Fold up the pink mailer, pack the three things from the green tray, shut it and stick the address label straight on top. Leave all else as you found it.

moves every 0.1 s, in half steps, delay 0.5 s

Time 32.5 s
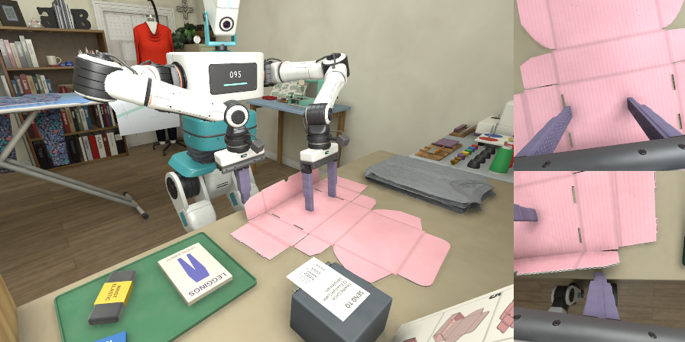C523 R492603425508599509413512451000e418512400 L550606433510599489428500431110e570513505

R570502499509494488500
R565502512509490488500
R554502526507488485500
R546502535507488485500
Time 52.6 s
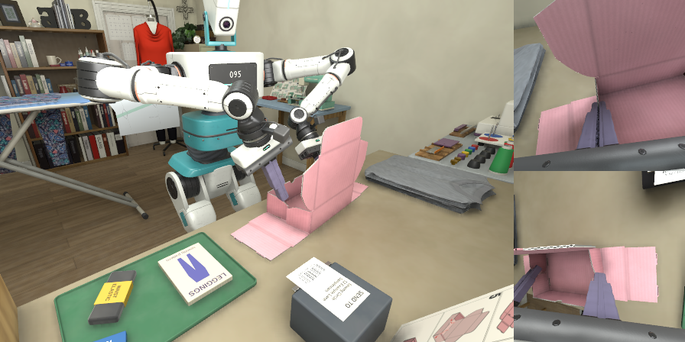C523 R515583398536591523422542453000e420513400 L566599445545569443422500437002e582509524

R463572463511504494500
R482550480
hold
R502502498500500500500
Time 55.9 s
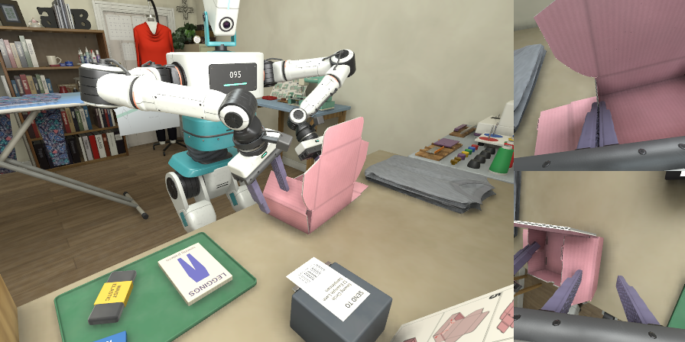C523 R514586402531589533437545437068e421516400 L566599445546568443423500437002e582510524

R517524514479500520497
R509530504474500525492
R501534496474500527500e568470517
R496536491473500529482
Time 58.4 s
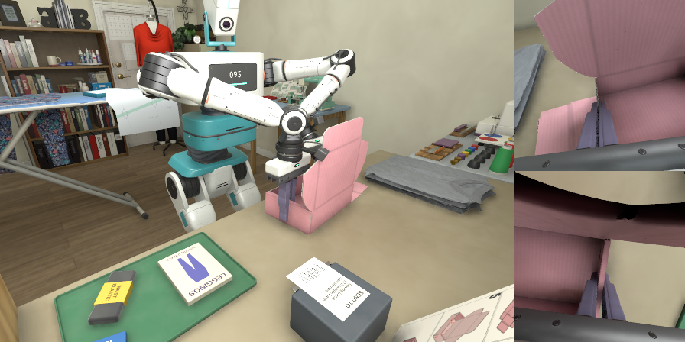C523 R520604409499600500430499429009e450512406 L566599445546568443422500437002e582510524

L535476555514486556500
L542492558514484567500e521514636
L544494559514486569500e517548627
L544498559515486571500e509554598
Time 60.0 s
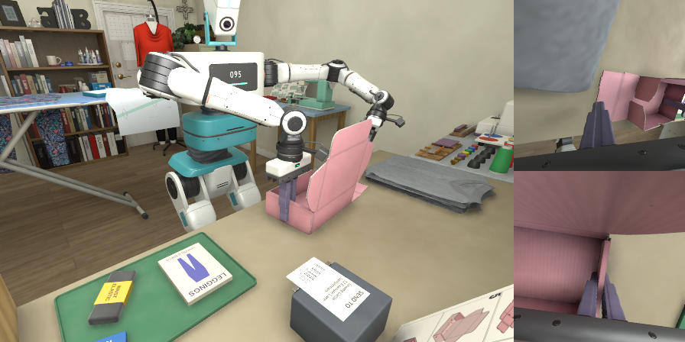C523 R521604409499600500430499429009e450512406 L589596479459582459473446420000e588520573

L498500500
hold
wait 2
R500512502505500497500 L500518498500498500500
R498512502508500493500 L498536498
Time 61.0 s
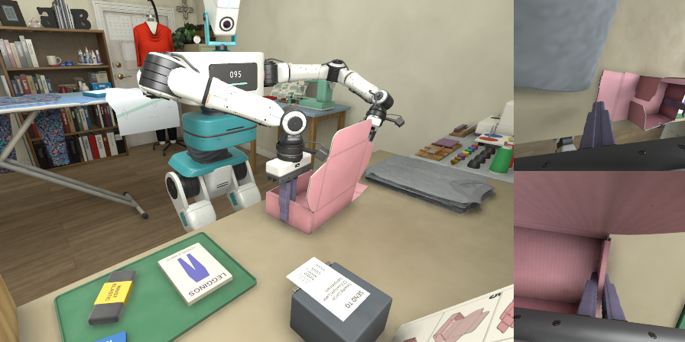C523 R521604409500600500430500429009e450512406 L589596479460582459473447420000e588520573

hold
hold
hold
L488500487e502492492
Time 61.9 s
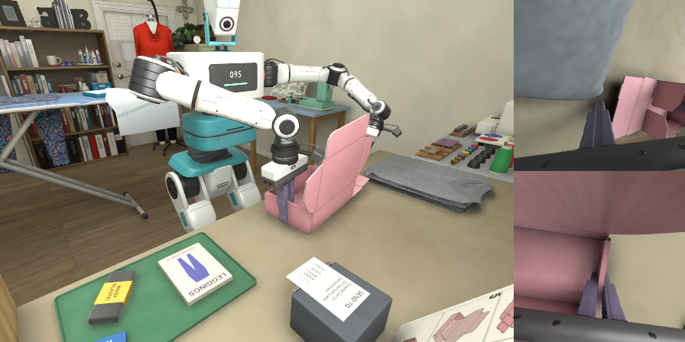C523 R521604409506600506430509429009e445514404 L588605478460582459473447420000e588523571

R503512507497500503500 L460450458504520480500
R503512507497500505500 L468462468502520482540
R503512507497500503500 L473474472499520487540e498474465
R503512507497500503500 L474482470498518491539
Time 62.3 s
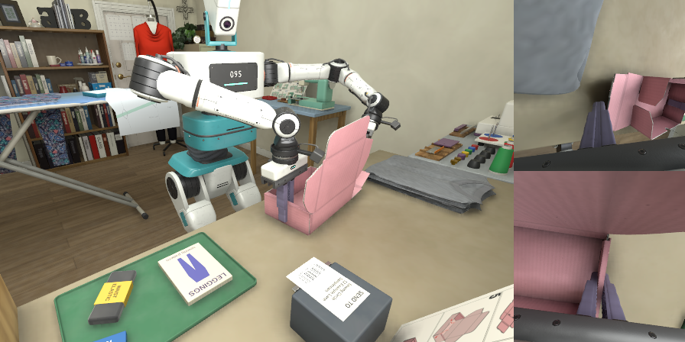C523 R520604408504600505430507429009e446513404 L583597472463584461467449420000e589519568

L468494460493518494500
L460502448490518500500
L456514447489510504500
L455524451490502508500
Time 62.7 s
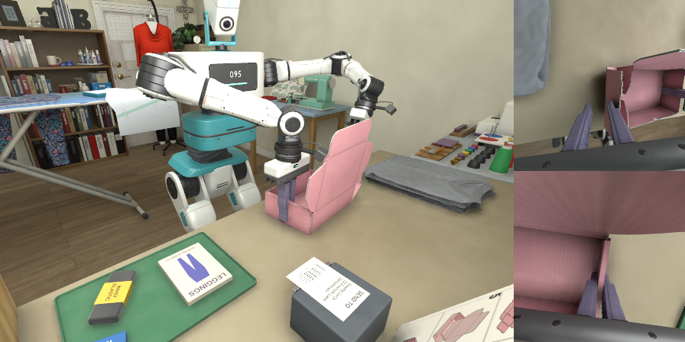C523 R520604409500600501430501429009e449512405 L575586464470590469449457426039e589512560

L460530458
L467532464
L470524467506500493500e489490446
L477520474513500487500e483474437
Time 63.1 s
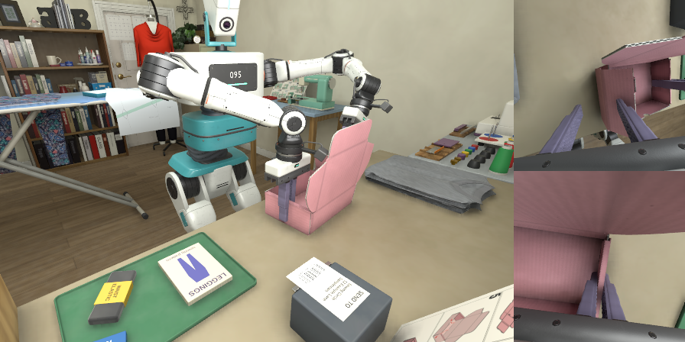C523 R520604409499600500430499429009e450512406 L567585455468589467439454436068e589510552

L485522484521500480500
L495528493526500475492
L502534500526500473500
L507536506528500473482
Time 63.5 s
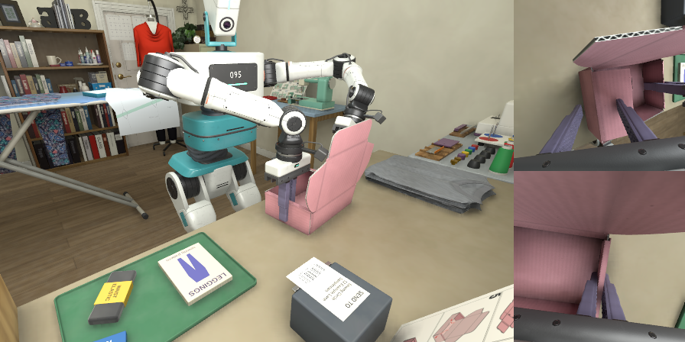C523 R520604409499600500430499429009e450512406 L559591447466587465440451437067e588514544

L512538511528500473500
L513536513526500475491
L515532516516500483500
L515524514506500493460
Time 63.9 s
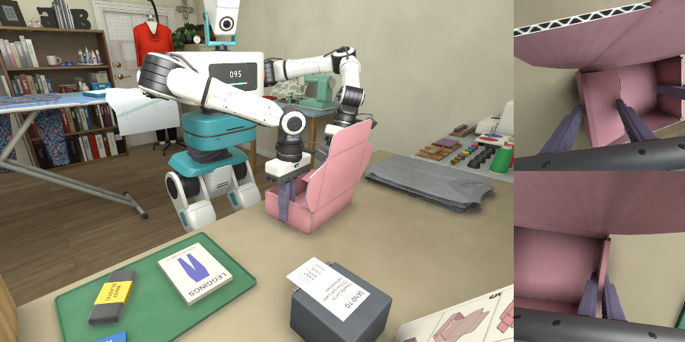C523 R520604409499600500430499429009e450512406 L556595443480596480433472431068e584508529

L512510511502500500460
L507500506500500500490
L502498500500500500493
L498496498
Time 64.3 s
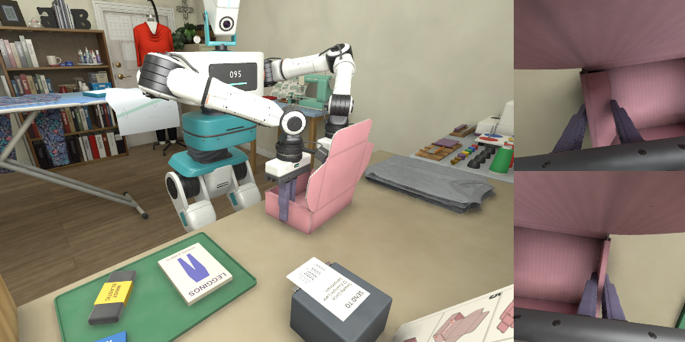C523 R520604409499600500430499429009e450512406 L558603446499600499430498428045e576506514

L502496500500500500484
hold
L502502498
hold
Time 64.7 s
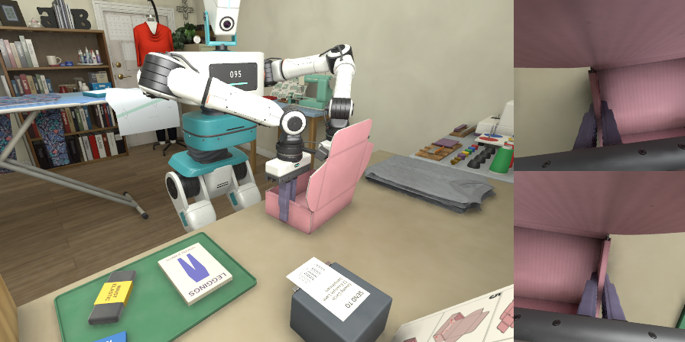C523 R521604409499600500430499429009e450512406 L561605448500600500430500428014e576506515

hold
R500502498 L500502498
hold
hold
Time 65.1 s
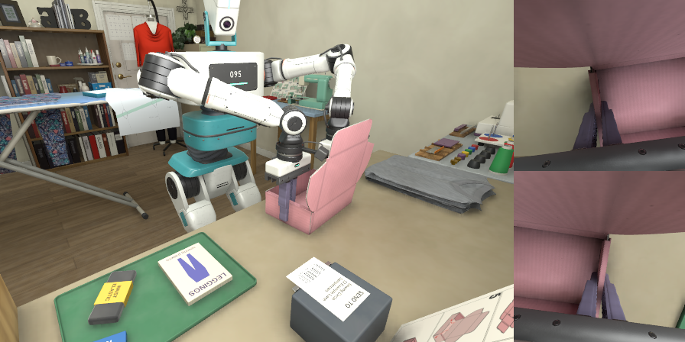C523 R521604409500600500430499429009e450512406 L561604449500600501430500428009e576506515

L500502500
hold
hold
R500504502500500500500 L500504500
L500506500
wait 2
R500516500500500500506 L500518500500498500506
R500526500 L500528500
R500528500 L500530500
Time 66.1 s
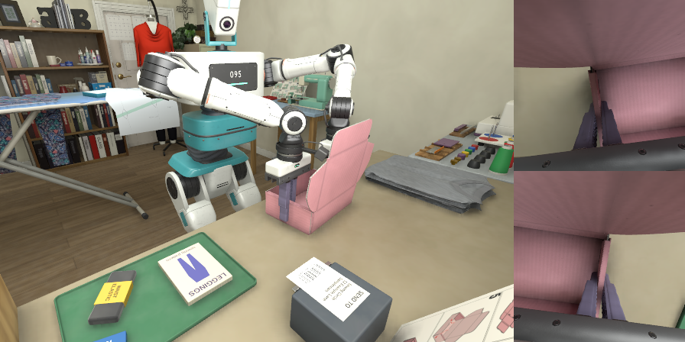C523 R521604409500600500430500429009e450512406 L561604448500600500430500428009e576506515

L500530502500500500500
R500524502502500500500 L500528502
hold
hold
hold
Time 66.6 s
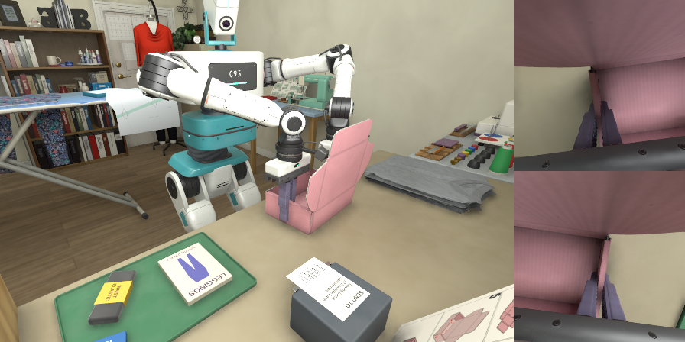C523 R521604409500600500430500429009e450513406 L561604448500600500431500428009e576507515

hold
hold
hold
R500510502502500500517 L500512502502500500517
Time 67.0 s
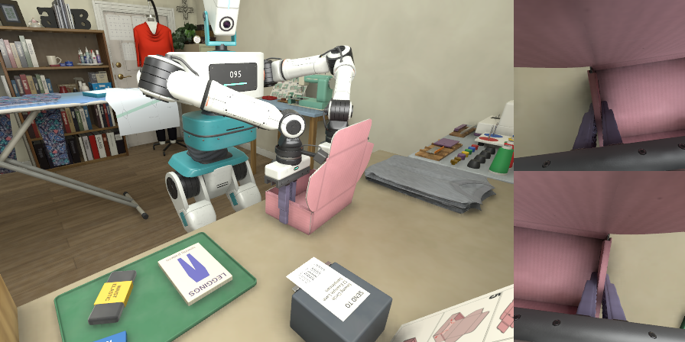C523 R521606409500600500430500429009e450513406 L561606448500600500430500428009e576507515

L500510502
R500508500 L500508502
R500506500 L500504500
hold
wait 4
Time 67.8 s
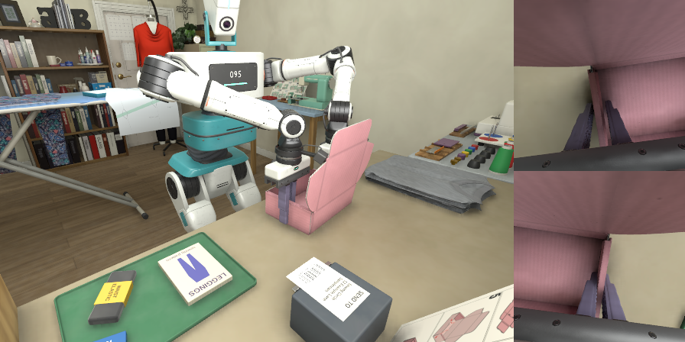C523 R521606409500600500430500429009e450513406 L561607449500600500430500428026e576507515

hold
R500500500
hold
R500498502
L500502502
hold
R498500500
hold
R500500500 L500500500
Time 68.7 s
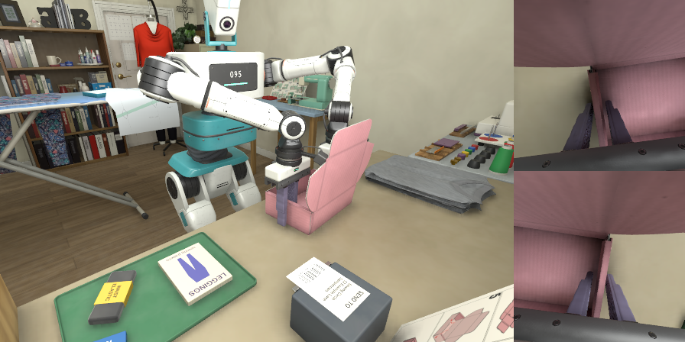C523 R521607409500600500430500429026e450514406 L561607449500600500430500428026e576507514

R502494500 L500496500
R500484500 L500482500498500500500
R500454500 L497442503493500503500
R500426500 L496408507486500507500
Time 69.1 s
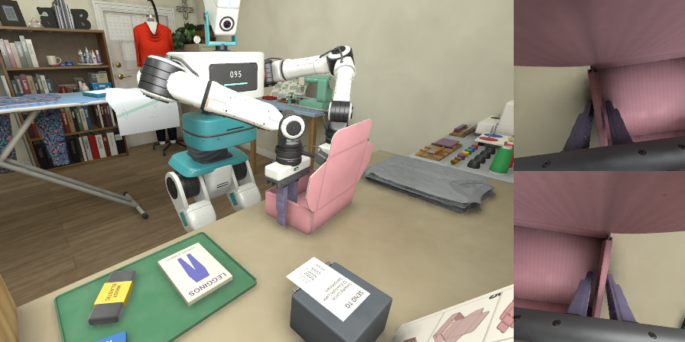C523 R521607409500600500430500429026e450513406 L561607449500600500430500428026e576507515

R500412500 L495408511474504507500
R498420500 L495432515464506506500e533466603
R488454491 L494466517450508503500
R477490483 L494492519440512501500
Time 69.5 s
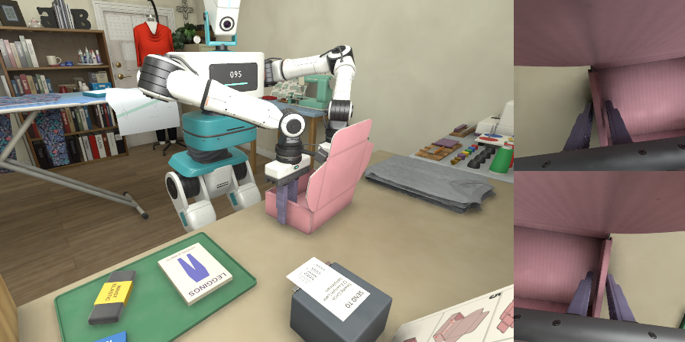C523 R520605409500600501430501429026e449513406 L561605449500600500430500428026e577506515

R483522486 L489502520436512502500
R495538497 L487504520440512501500
R500530502 L491512514463508500500
R500516500e508500502 L495522505487504501500
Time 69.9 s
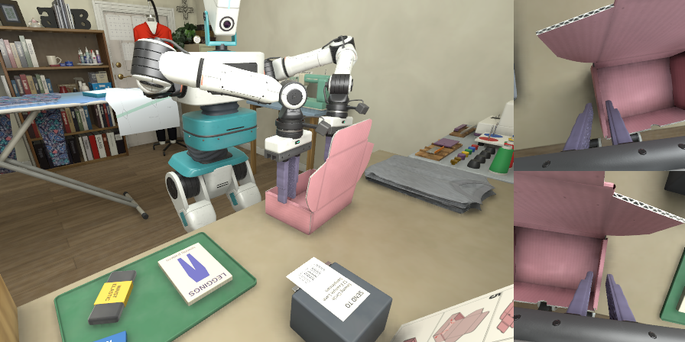C523 R520588409501600500430501429026e447505406 L560587451496598481429483431026e582498533

L498528498
L502526498
L504516499
hold
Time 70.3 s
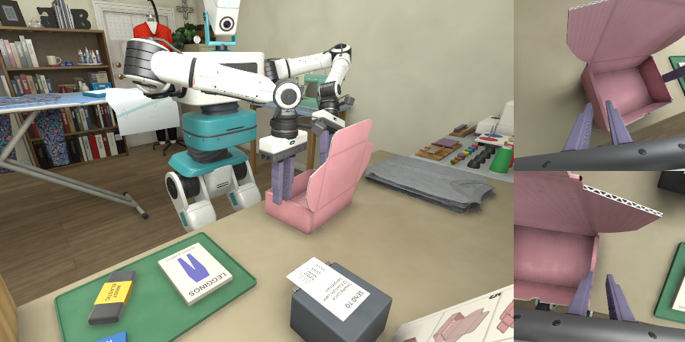C523 R517590407500600501430501429026e444506405 L558586455492579439424456452026e588506562

hold
R497508497500500502540
R478474487500500502540 L504518499
R457438474500502502540 L502522498
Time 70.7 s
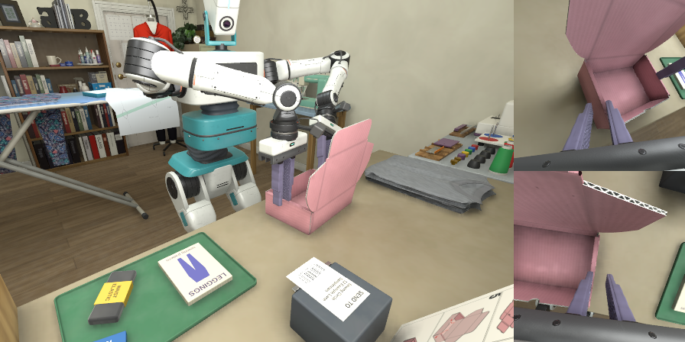C523 R517590407501600501430501429026e444505405 L557590456490575434423452457027e589511565

R432440448498504500540 L502524498505498497500
R410472427500506502540 L502528498
R402492413502506502540e414502491 L502530498
R405498410502506502540e416504498
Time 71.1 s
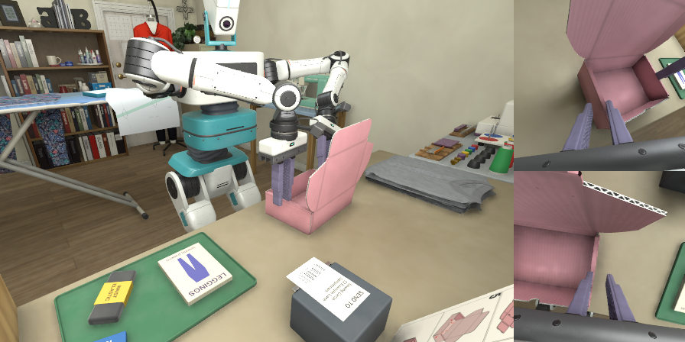C523 R517590407501600501430501429026e444505405 L557590456489574434424451457027e589511565

R407500410500506502540e426510500
R410504408500506502534e436514502 L505528503
R413520413e448518503 L505524503
R419544421500504502500e456526503 L505522503
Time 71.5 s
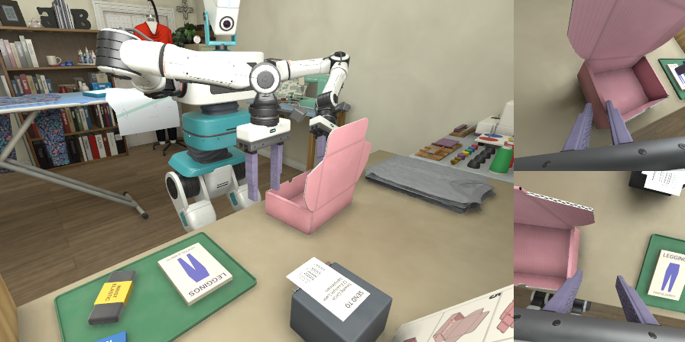C523 R503580397501600500428500431066e428502403 L557590456490574433424451458027e589512565

R438578439e474536498 L505518503
R460600460e491538496 L507514504
R482570482
R495524495 L505514503
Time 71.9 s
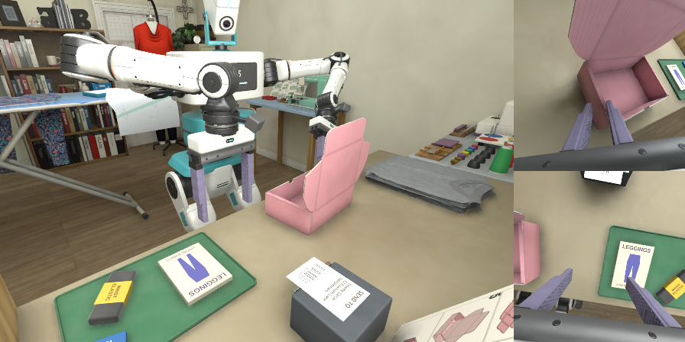C523 R482579377500600500425501434106e412504402 L557590455489573433424450458028e589512565

hold
hold
hold
hold
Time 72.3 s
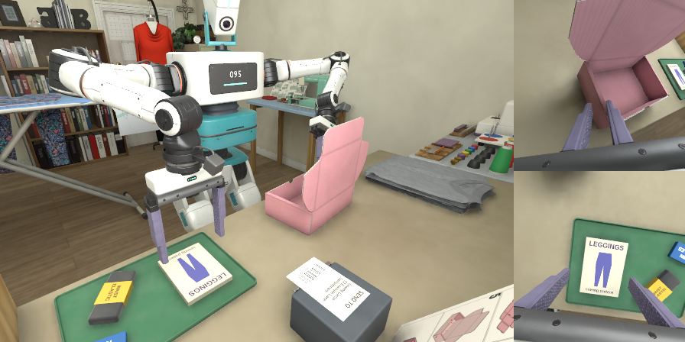C523 R467595363500600501424500435116e406511402 L557590455489574434424451458027e589512565

R502500498
hold
hold
R502502500
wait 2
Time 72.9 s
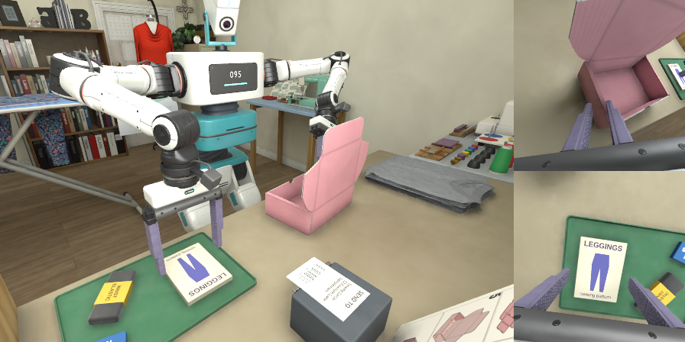C523 R467598363500600500424500435116e406512402 L557590455490574434424451457028e589512565

R502514498
R505528497
R503536497
R500536498500500500472
R500526500
R502514500
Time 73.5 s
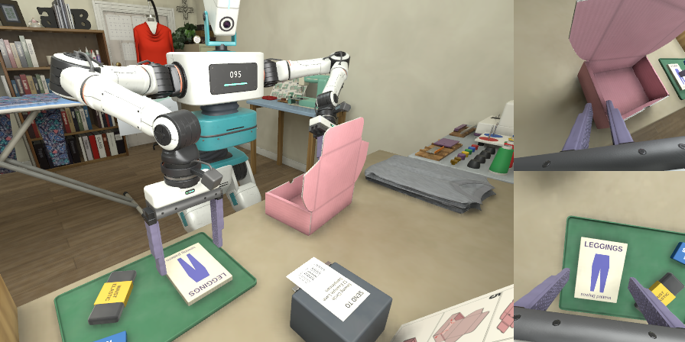C523 R467598363500600500424500435116e406512402 L557590455490574434424451457028e589512565

R502504498
hold
hold
hold
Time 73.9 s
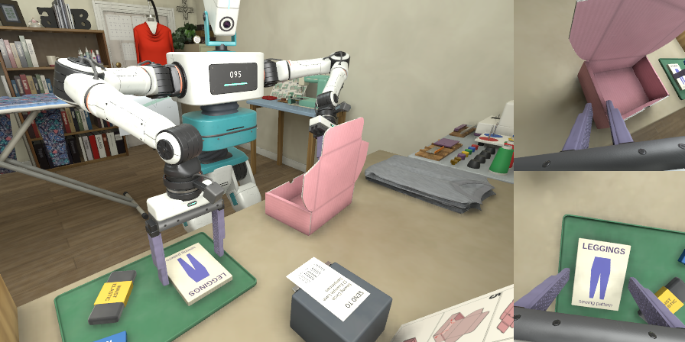C523 R467604362500600500424500435116e408515401 L557590455490574434424451457027e589512565

hold
R505444503
R512390511500502500500
R528384529500516500500e496452507
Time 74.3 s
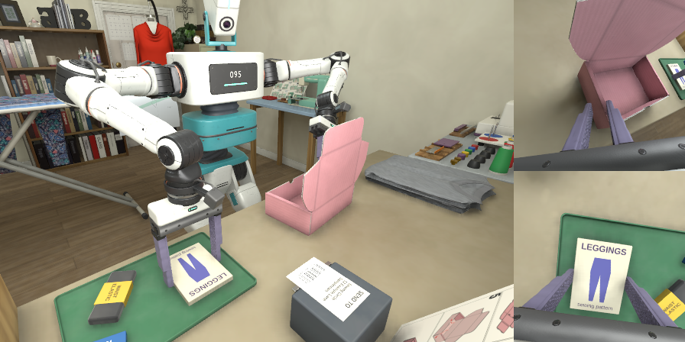C523 R467606362500600500424500435099e408515401 L557590455490574434424451457027e589512565

R543412548502532500500e513454505
R558444564502552500500
R568470574500568500500
R575482580500576500500
R578486585502576498500
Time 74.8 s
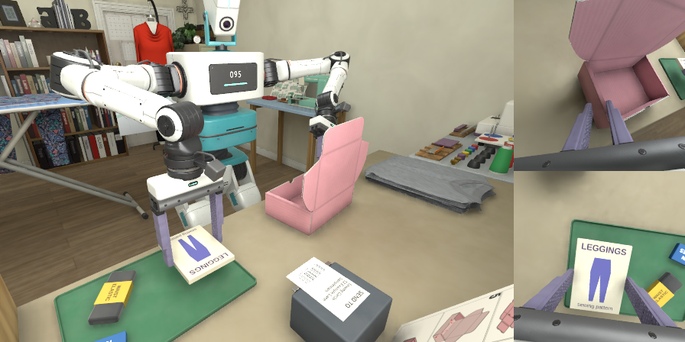C523 R469591364500600499422500437099e406511402 L557590456490574434424451457027e589512565

R582490584502574498500e563474504
R587494580500570498500e576470508
R595498580500560500500
R603502582500550498500
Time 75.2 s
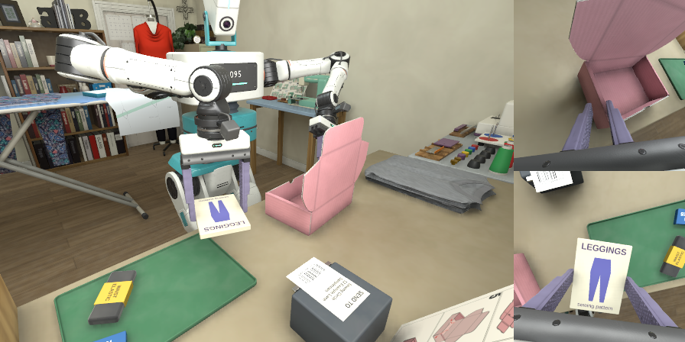C523 R482580379500600499403499475099e411503403 L557590455490574434424451457027e589512565

R608506579500546498500
R608510577500544498500
R607518573500540498500e606502542
R599532571500534498500
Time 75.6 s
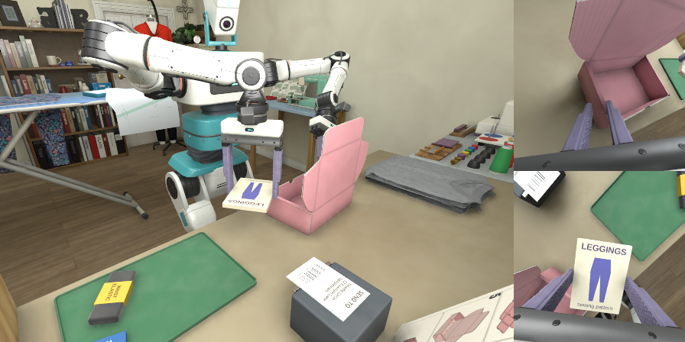C523 R501578397500600500404500529099e425498403 L557590455490574434424451457028e589512565

R583556559500522498500
R565576547
R536574524
R511562506
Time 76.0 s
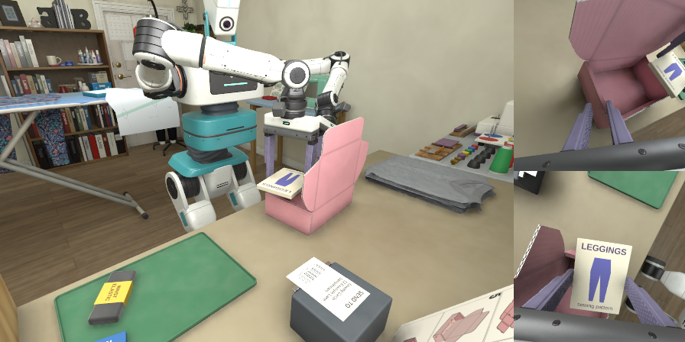C523 R524579415499600500420499560099e448496409 L557590455490574434424451457028e589512565

R501558496
R498556498
R500540498
R500522498498500500510
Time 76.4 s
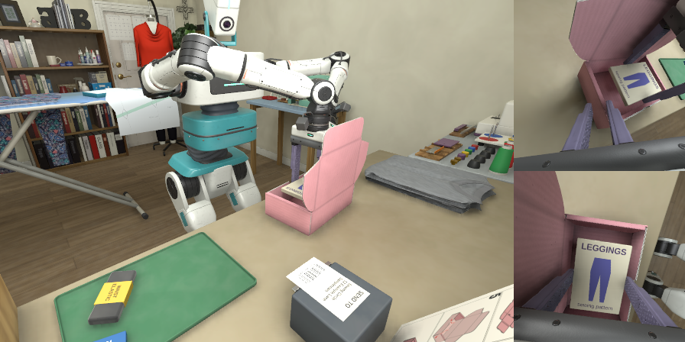C523 R540592428499600501429499570099e468503418 L557590455490574434424451457028e589512565

R500510498500500500508
hold
hold
hold
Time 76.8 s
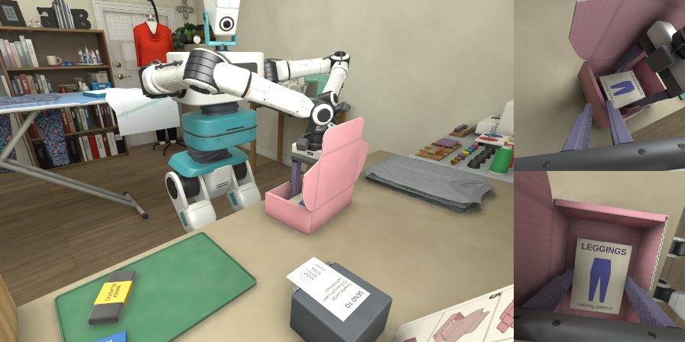C523 R541605428500600501429499570099e471510419 L557590455490574434424451457028e589512565

hold
hold
hold
R500446498
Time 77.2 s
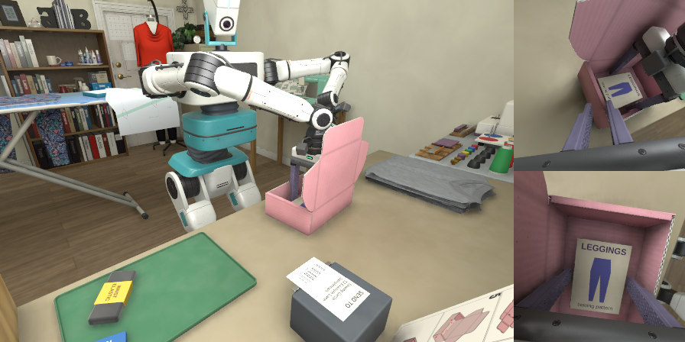C523 R541606428500600501429499570109e471512419 L557590455490574434424451457028e589512565

R498394498500500500460e484436500
R488380489500498500500
R470398477500494502500
R441440450500488502500
R415480428500484500500
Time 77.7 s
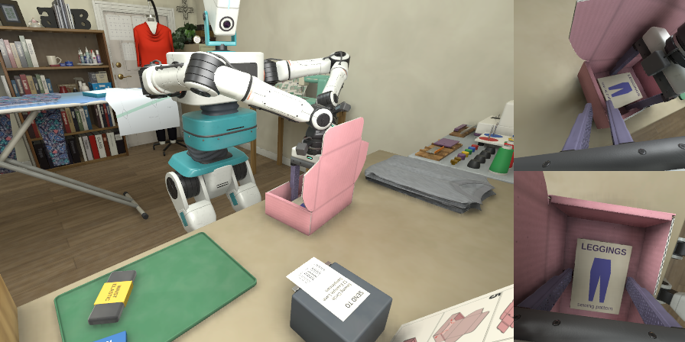C523 R540605428500600501429499570107e471512419 L557590455490574434424451457028e589512565

R401498419502484500500
R401498419502482502500e404496463
R403498421500482502500e406498471
R400500423500480502500e405504477
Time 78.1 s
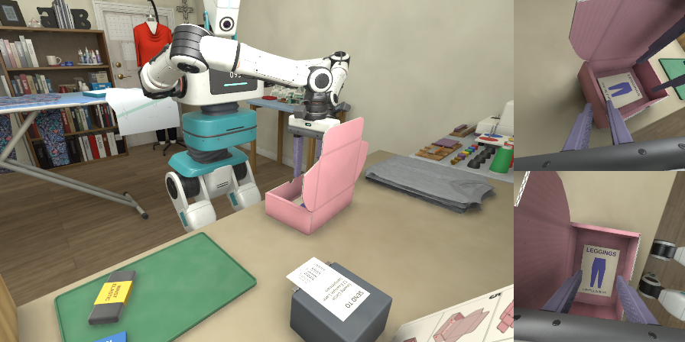C523 R536581424500600500426500568067e465499417 L557590455490574434424451457028e589512565

R398500422502478502500e405510483
R398500424502476502500e406512490
R398500424500474502500
R400500425500474502500
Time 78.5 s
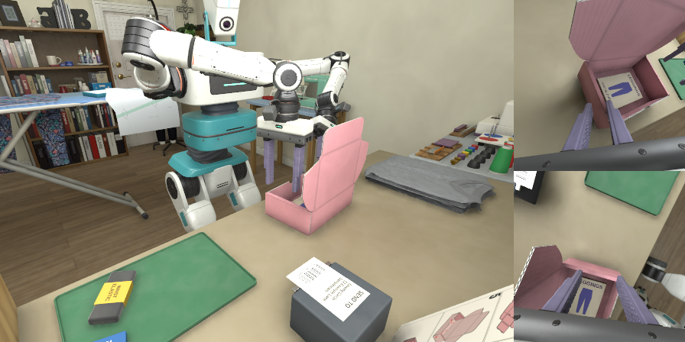C523 R515580406501600500418501557067e443496407 L557590455490574434424451457028e589512565

R399500427500474502500
R399500427500474502500
R398500424500474502500e436516513
R398500424500474502500e444514514
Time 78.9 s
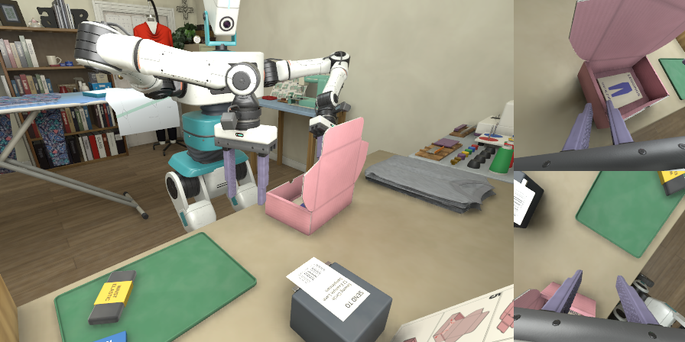C523 R492579389501600501409501542067e422498403 L557590455490574434424451457027e589512565

R397500426500474502500e452512514
R399502427500474502500
R403520430500476502500
R414546436498480502500
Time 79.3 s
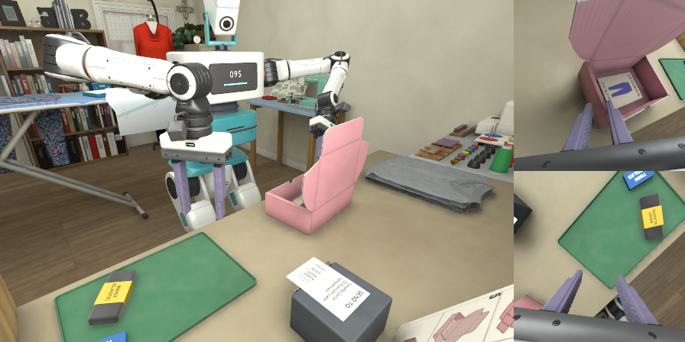C523 R469579373501600501403501523067e403503404 L557590455490574434424451457027e589511565

R435580449498488502500
R458598466
R481568484
R497524495
